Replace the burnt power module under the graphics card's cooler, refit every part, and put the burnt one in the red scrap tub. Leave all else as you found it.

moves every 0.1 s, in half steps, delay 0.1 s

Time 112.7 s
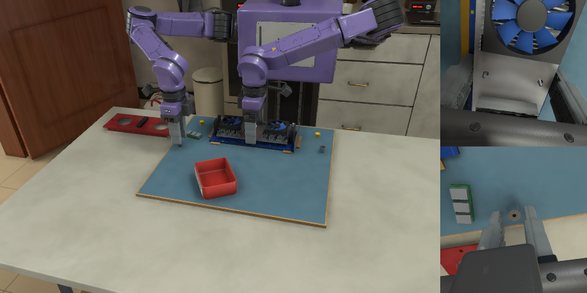C533 R464644486500600500470500404027e433580563 L519648493500600500470500405086e599566495

R478428583 L500500502500500500490
R471428613e461496611 L500500502500500500490
R466432630e461510623
R470446619
R476460594
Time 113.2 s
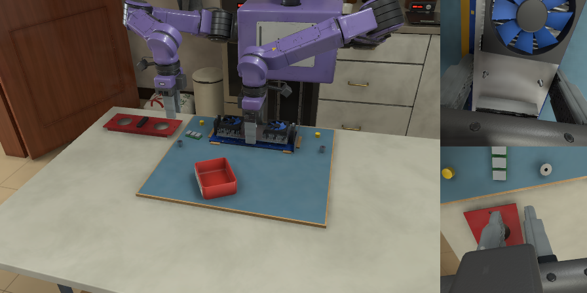C533 R459631502500600499470499405027e428577578 L519648493500600500470500405086e599566495

R486476557
R493488530
hold
hold
hold
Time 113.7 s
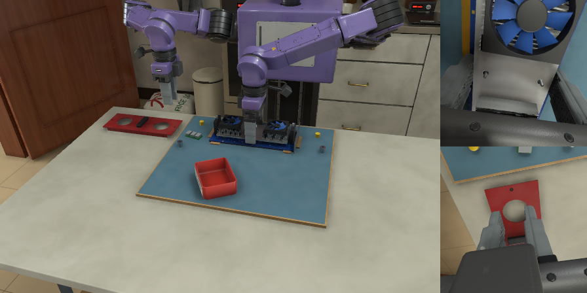C533 R457627512500600500470500404027e425580589 L519648493500600500470500405086e598566495

hold
L502486498
L502466498
L502436498
L502410500
L514404498e527460516
L529412493
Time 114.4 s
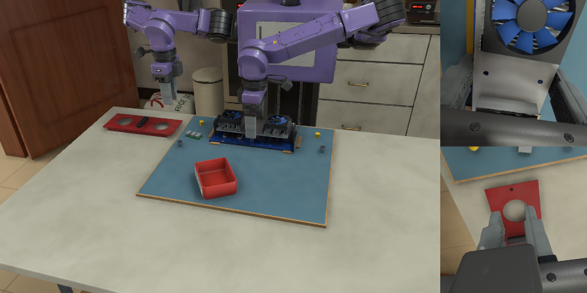C533 R457627512500600500470500404027e425580589 L519641493500600500470500405086e600563497

L554430486
L579450478
L607468471e606490502
L626480466e622502503
L638492463
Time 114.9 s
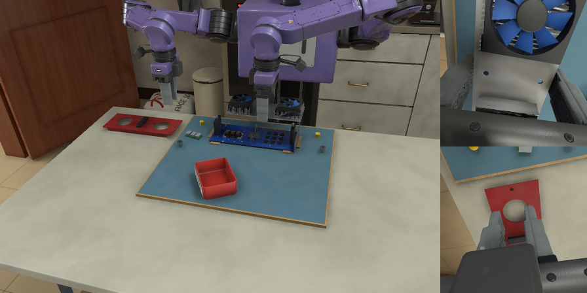C533 R457627512500600500470500404027e425580589 L529628490500600500470500405086e611557498

L644500462
L644506462
L644510462e630534526
L644512462e628542532
L644514462e625548539
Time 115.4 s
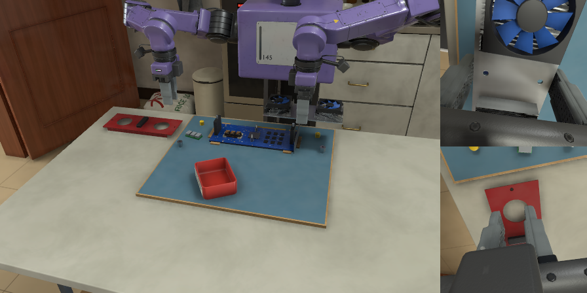C533 R457627512500600500470500404027e425580589 L555628483500600500470500405086e636560501

L645514460e620554546
L642514463
L622512468
L597510477
L560506485
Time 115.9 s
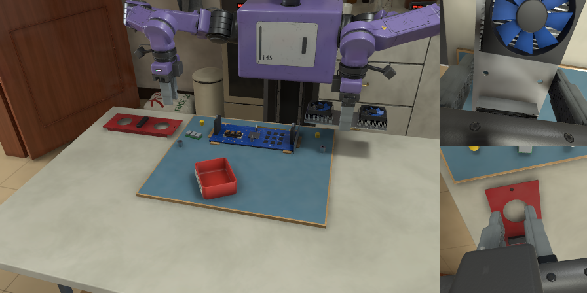C533 R457627512500600500470500404027e425580589 L581630476499600500470500405086e658570509

hold
hold
L504498499
L502498500
hold
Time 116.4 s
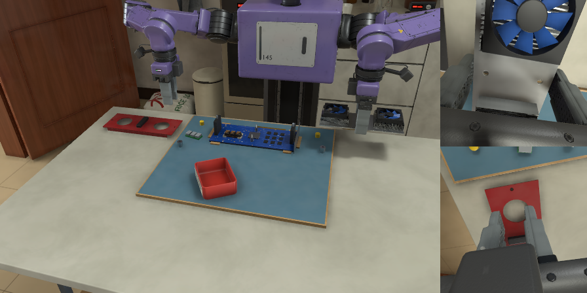C533 R457627512500600500470500405027e425580589 L589632474500600500470500405086e663573512

hold
hold
R515500495
R534500488500500500511
R572500473
R605500461
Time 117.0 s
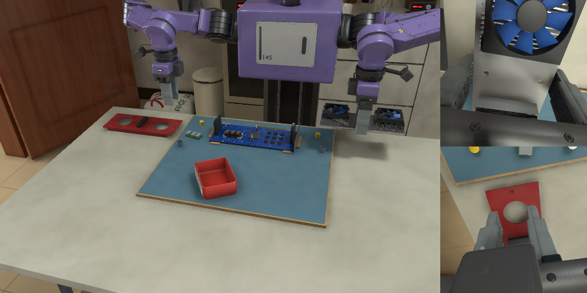C533 R458627511500600500470500405038e425579588 L589632474500600500470500405086e663573512

R628500453
R636502452e545456397
R628508455e547466400
R617514459e547478408
R603526463500500498500
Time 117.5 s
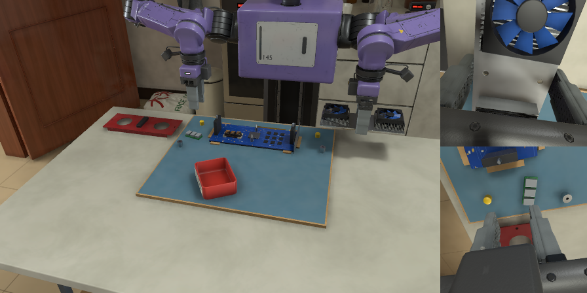C533 R480627503499600500470500404038e432571572 L589632473500600500470500405086e663573512

R593536465
R584548469
R576558472
R561560479
R546554484e523522457
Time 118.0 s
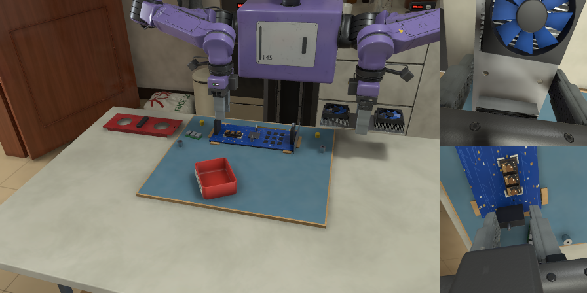C533 R497634497500600501470501404038e440569557 L589632473500600500470500405086e663573512

R527538491
hold
hold
hold
hold
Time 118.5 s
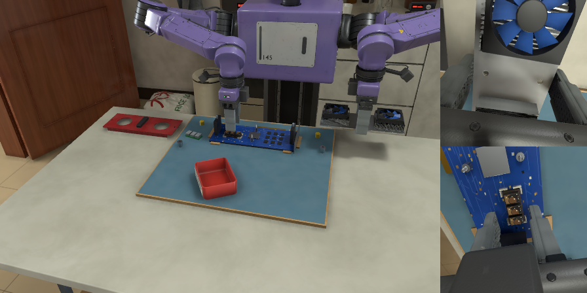C533 R503641495500600501470500405038e443572552 L589632473500600500470500405086e663573512

R498518500
R496534499
R496544499
R498542500
R500530500
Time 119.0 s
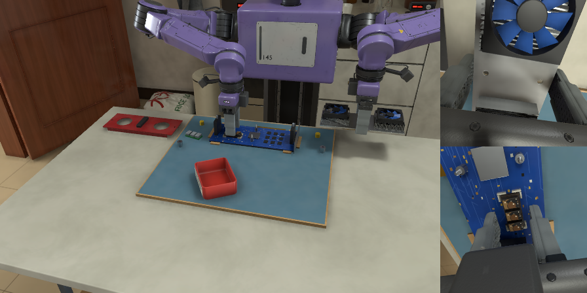C533 R503645494500600500470500405038e443573551 L589632474500600500470500405086e663573512

hold
hold
hold
hold
R498500502500500500462
hold
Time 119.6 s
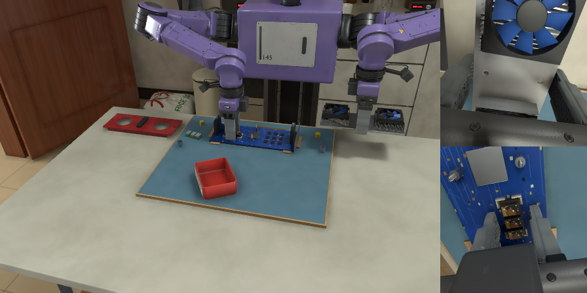C533 R503648494500600500470500405038e443575550 L589632474500600500470500405086e663573512

hold
R500500500
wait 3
R500484500
R500470498500502500500
R498456488498506498500e501486506
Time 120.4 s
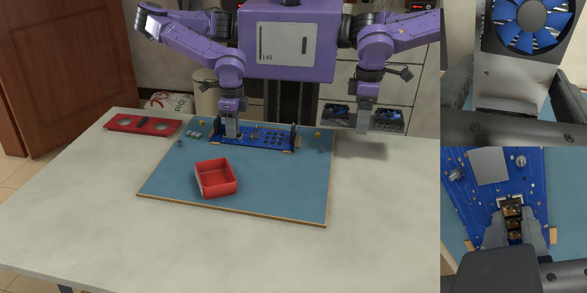C533 R503648494500600500470500405021e443575550 L589632473500600500470500405086e663573512

R494450475497514496500e504486501
R489450447497528494500e511488494
R484454420497542492500e520488484
R479460394494556489500e530492472
R476464374492566487500e536496465
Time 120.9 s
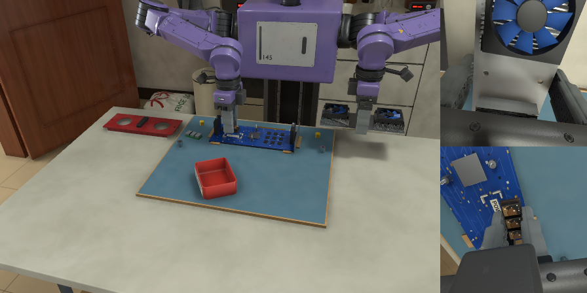C533 R501639486503600499457500410021e445572550 L589632474500600500470500405086e663573512

R472468363490570488500e545500457
R471470357488572488500e552504452
R469474359486572490500e556508451
R470480363484570491500
R470492367484568493500
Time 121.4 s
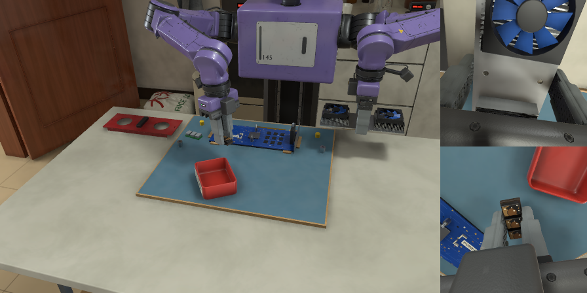C533 R496633461508599491422501438021e453572542 L589632473500600500470500405086e663573512

R472506375484564493500
R475514395487554494500
R480516420489542498500
R487512451492526499500
hold
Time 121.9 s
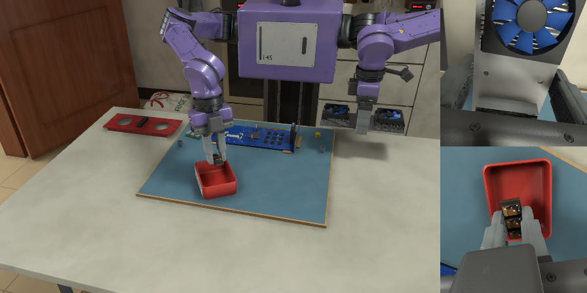C533 R491634440507598480405501470021e466576533 L589632473500600500470500405086e663573512

hold
hold
hold
R500514500
R498532500
R498552500e493528495
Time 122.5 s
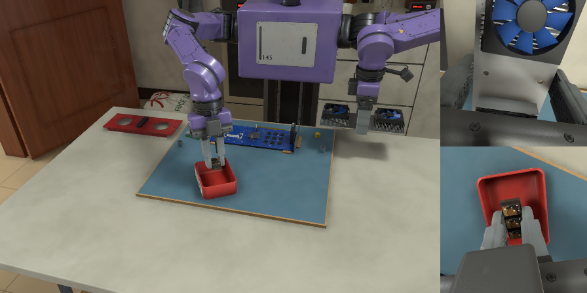C533 R491635438506597478404500473021e468577532 L589632473500600500470500405086e663573512

R498564500
R498562502
R500548502
R500530502
hold
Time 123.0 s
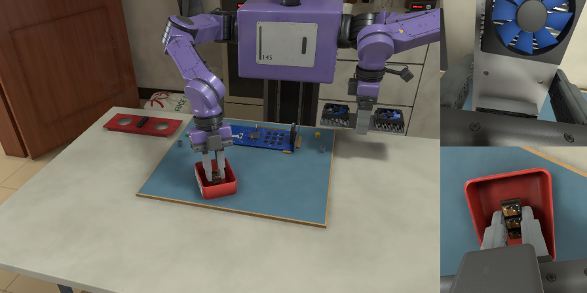C533 R491646438506598479404500473021e467582531 L589632473500600500470500405086e663573512

hold
hold
hold
hold
R500500500500500500510
hold
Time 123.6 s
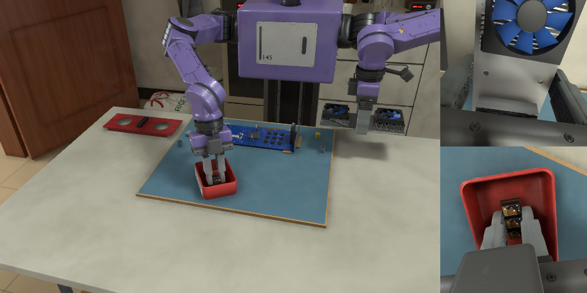C533 R491647438506597478404500473021e467583531 L589632473500600500470500405086e663573512

hold
hold
R500488502
R500470502
R499444504
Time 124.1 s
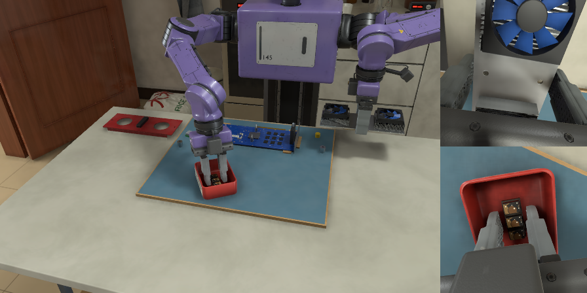C533 R491647438506597479404500473031e467583531 L589632473500600500470500405086e663573512

R499420506
R495416519502494500500
R489432543504484501500
R479460577509472503507e435468546
R469486611511458504500e406476565
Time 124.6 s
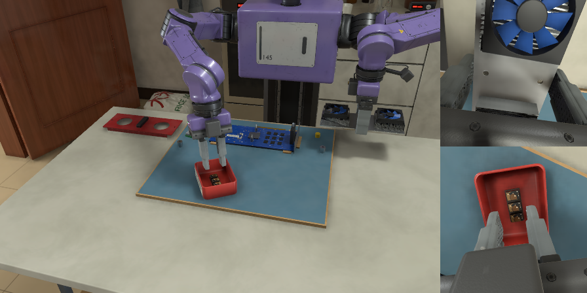C533 R490635440506598479404500471031e466576533 L589632473500600500470500405086e663573512

R460508639515450505500e392486580
R456520656516444507500e390494590
R454528665516440509500
R454532667516438511500
R454532665516438511500
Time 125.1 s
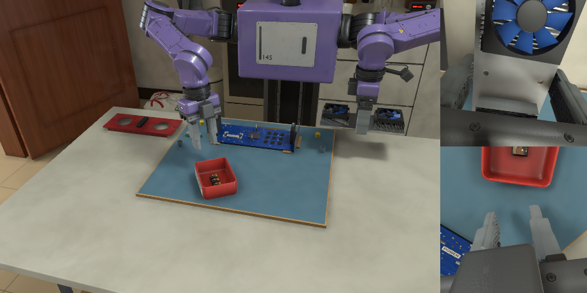C533 R483635464507599489417499444038e447573547 L589632474500600500470500405086e663573512

R454534663514440512500e425516603
R459530645512448512500e437522592
R466524616510458510500e451522578
R477516579507472507500e471514552
R488510545
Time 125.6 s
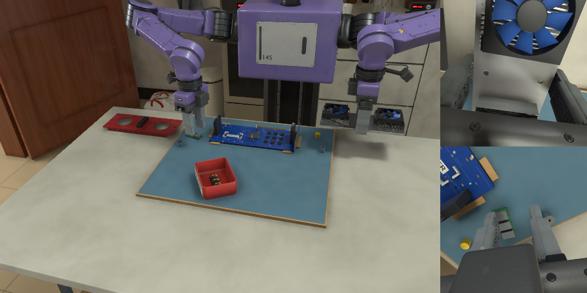C533 R475641492502600498442499418038e433575566 L589632474500600500470500405086e663573512

R496506521504492501500
hold
hold
hold
R496518503
